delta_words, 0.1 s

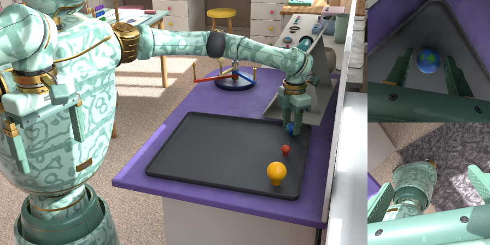R -251 376 633, 0 100 0, -60 0 -80, 110. L 303 639 1149, -1 100 -1, 33 -1 -94, 46. Base. Camera 671, -2 47 88, 100 5 0

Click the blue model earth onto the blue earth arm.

R right 0 tipaway 0 L away 1 tipaway 0 close 23 B500500500
